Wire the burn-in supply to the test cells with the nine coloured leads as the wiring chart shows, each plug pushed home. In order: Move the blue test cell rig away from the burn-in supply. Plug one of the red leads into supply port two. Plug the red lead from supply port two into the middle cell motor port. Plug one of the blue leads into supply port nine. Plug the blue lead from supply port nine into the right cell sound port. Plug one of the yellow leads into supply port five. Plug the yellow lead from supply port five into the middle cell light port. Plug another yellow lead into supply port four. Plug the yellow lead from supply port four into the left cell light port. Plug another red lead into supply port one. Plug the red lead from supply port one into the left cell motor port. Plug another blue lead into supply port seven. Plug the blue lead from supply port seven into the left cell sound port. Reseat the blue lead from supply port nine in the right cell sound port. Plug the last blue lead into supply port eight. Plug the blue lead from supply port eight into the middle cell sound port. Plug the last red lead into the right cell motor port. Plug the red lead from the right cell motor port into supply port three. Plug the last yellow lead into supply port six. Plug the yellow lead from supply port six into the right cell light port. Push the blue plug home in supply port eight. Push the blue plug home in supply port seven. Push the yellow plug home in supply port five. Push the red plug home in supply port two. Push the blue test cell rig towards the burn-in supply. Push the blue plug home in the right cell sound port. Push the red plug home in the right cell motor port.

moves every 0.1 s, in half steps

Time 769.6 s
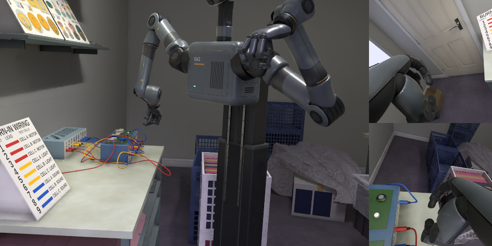C509 R455581758467594508545509589011t517527608i526565609m506544575r487540567e467452742 L549500516484598489580519557010t518472607i526435609m506456575r487460567e618531564

R428434431506510499500
R414452420503512499500
R409460416500512500500
R410466412
R413470407
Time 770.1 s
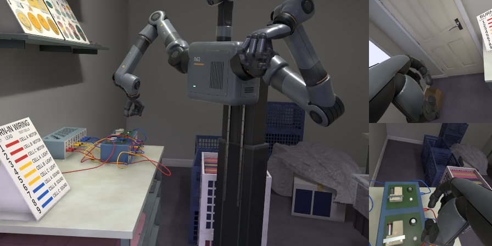C509 R432569736468594512552506585011t517527608i526565609m506544575r487540567e468451741 L549500516484598489580519557010t518472607i526435609m506456575r487460567e618531564

R420478401497494501500
R423488396499486502500
R426496392500478500500
R431504392500472500500
R432508393499470502500
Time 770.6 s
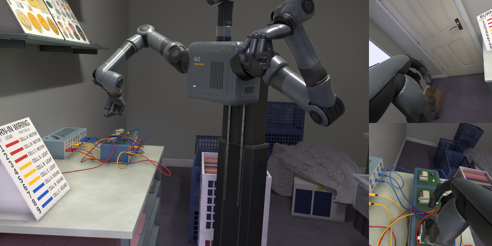C509 R413567708467594506536506593011t517527608i526565609m506544575r487540567e452468742 L549500516484598489580519557010t518472607i526435609m506456575r487460567e618531564

R435508393499468502500
R438508392499466502500
R438508392499466502500e445570453
R437510394499468502500
R437512394501468503500
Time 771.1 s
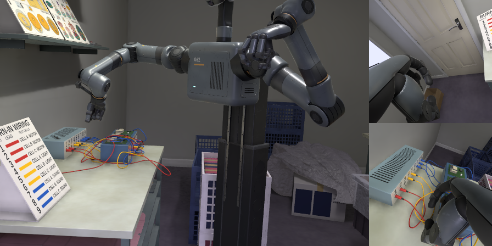C509 R395569678467594495506507600011t517527608i526565609m506544575r487540567e437488731 L549500516484598489580519557010t518472607i526435609m506456575r487460567e618531564

R437522397502470501500
R439532398500470500500 L500500500
R441544402499472502500
R442554404499474502500
R444562408499476502500
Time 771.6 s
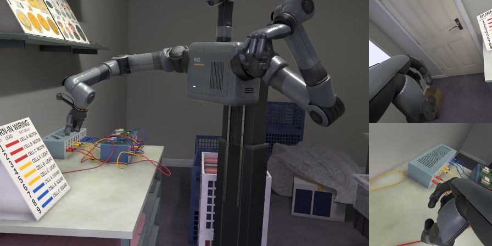C509 R379580650469594487480507598011t517527608i526565609m506544575r487540567e427504710 L549500516484598489580519557010t518472607i526435609m506456575r487460567e618531564

R445568414499478502500
R451576423499478502500
R459584433499480502500
R473588455499484502500
R487588477500486500500
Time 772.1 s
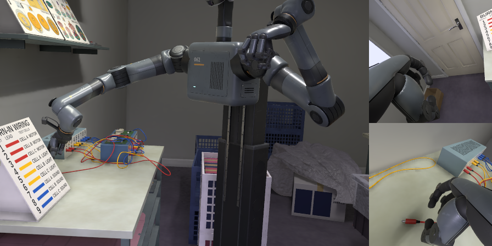C509 R368602632472595483464507593011t517527608i526565609m506544575r487540567e428517688 L549500516484598489580519557010t518472607i526435609m506456575r487460567e618531564

R494576491500490500500
R495558497500492500500
R497534501
hold
hold
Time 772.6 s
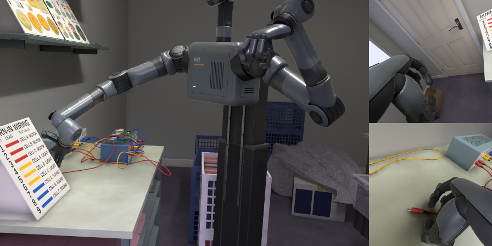C509 R367613631474595482460507591011t517527608i526565609m506544575r487540567e431523681 L549500516484598489580519557010t518472607i526435609m506456575r487460567e618531564

hold
R487508501499494502500
R474516502499488502500
R474522502500486500500
R477524501500488500500
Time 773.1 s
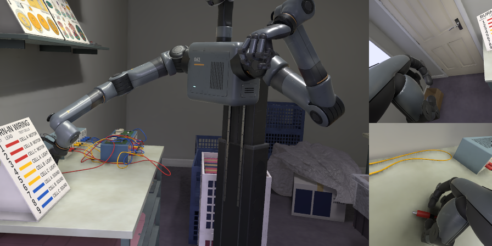C509 R363616631475595479453507588011t517527608i526565609m506544575r487540567e431524680 L549500516484598489580519557010t518472607i526435609m506456575r487460567e618531564

R488522499499492502500
R497516501
R500510500
hold
hold
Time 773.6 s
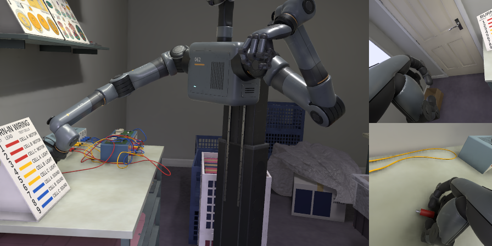C509 R362619631475594478450507587011t518528607i526565609m506544575r487540567e432526678 L550500516484598489580519557010t518472607i526435609m506456575r487460567e618531564

Rt500502500i500497500
Rt500504500i500495500
hold
Ri499495500
Rt499502501i499496501
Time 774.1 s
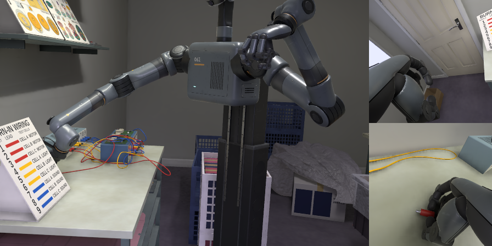C509 R362619631474594478450507587004t518531607i525559609m506544575r487540567e432526678 L549500516484598489580519557010t518472607i526435609m506456575r487460567e618531564

Ri499496501
Rt499502501i499495500
Rt499500501i500500499
Rt500500499i500498498m500500499r500500499
Rt500502499i500497498m500500497r500500497
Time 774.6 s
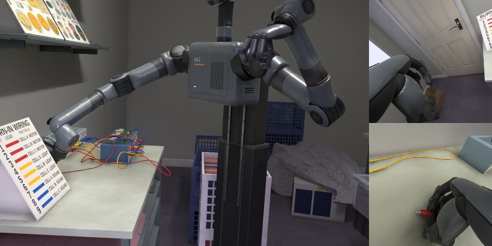C509 R362619631475594478450507587002t518532607i525557608m506544574r487540566e432526678 L549500516484598489580519557010t518472607i526435609m506456575r487460567e618531564

hold
Rt500503500m500500497r500500497
Ri500497499m500500497r500500497
Rm500500497r500500497
Rm500500497r500500497
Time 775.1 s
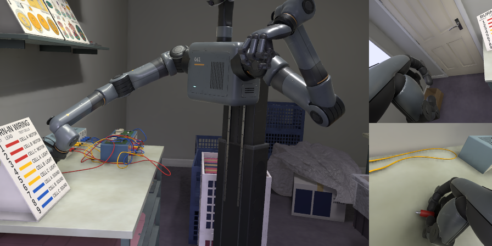C509 R362619631475594478450507587001t518533607i525556608m506544570r487540561e432526678 L549500516484598489580519557010t518472607i526435609m506456575r487460567e618531564

Rt500505499i500495498m500500497r500500497
Rt500509497i499492496m500500497r500501498
Rt501512495i499489493m500500497r500501498
Rm500500497
R501502503t502512495i499489494m500501498r500501498
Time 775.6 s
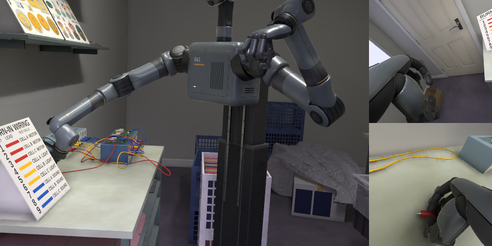C509 R362619631475594478450507587000t517534606i525554608m506544565r487541558e432526678 L549500516484598489580519557010t518472607i526435609m506456575r487460567e618531564

R501492503m500501498
R501480503
R500464500500502500500t503508497i499492496r500501499
R503446502500504500500t503505499i500496498
R510424510497514501500t503505498
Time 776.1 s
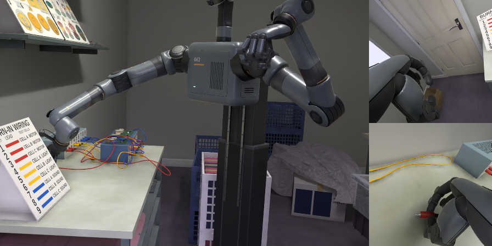C509 R362610632474594479453507588000t516533607i525554609m506545564r486543557e430522683 L549500516484598489580519557010t518472607i526435609m506456575r487460567e618531564

R517406521496524502500t503506498i500495497
R520396538498530503500t502508497i499493496
R523396559498534503500t502509496i499492495
R522416585497532501500t502510495i499491494
R518434605498528499500t503511495i499490494
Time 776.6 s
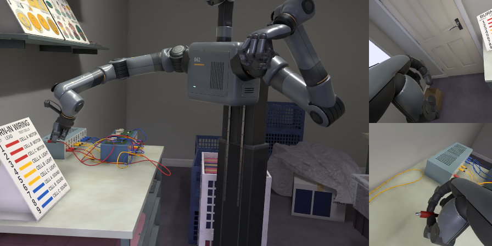C509 R368584648466593484478509597000t516534607i525554609m506545564r486543556e426508700 L549500516484598489580519557010t518472607i526435609m506456575r487460567e618531564

R515446617500524500500t503512494i499489493
R515450619500524500500t504512494
R517458623501526498500t504513494i499488493
R517468623501526498500
R516484625501526498500
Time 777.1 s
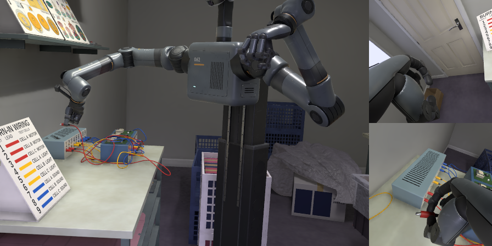C509 R372573681463593492501509600000t516534607i525554609m506545564r486543556e432495724 L549500516484598489580519557010t518472607i526435609m506456575r487460567e618531564

R515498627501526498500
R514510628499526497500t504512495i499489494
R514518628499526497500t503508497i499493496
R516528625501524498500t503506498i499494497
R516538615502522497500t503506497
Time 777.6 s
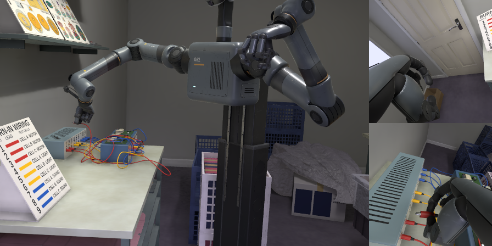C509 R376578715464593501525508597000t517534608i525554609m506545564r486543556e441485736 L549500516484598489580519557010t518472607i526435609m506456575r487460567e618531564

R517566592501514496500
R517594560498506496500t503508497
R515602532497500498500
R508590513496496499500t503509496i500492495
R507574505494494498500t503510495i499491494
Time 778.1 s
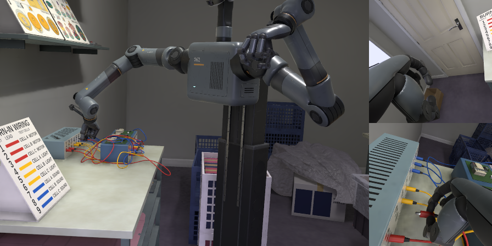C509 R379602727467594500528510596000t517534608i525554609m506545564r486543556e441493737 L549500516484598489580519557010t518472607i526435609m506456575r487460567e618531564

R507558500496496499500t503511494i499490493
R504532498497498501500t503513494i499489493
Rt503512495i499490494
Rt503507497i500493497
Ri500494497
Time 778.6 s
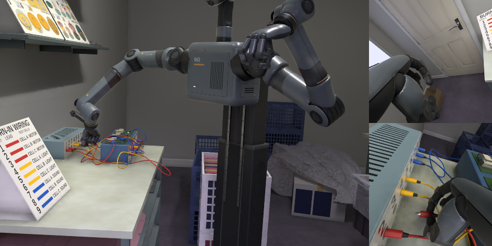C509 R380608727467594497526512596000t517534608i525554610m506545564r486543556e440498736 L549500516484598489580519557010t518472607i526435609m506456575r487460567e618531564

R500500500t503508496i500493496
R492504502501506503500t503510495i499491494
R483510500499510504500i499490494
R476514500499514504500
R472514502499516504500t503511495
